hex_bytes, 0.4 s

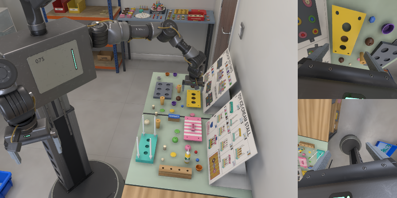R -351 583 469, 0 100 0, -94 0 -33, 110. L 272 933 1268, 4 96 28, -98 -1 17, 110. Base. Camera 1019, -1 62 78, 100 2 0

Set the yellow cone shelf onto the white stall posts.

8008008008008008000007337909E97FF7D67B6010800800800
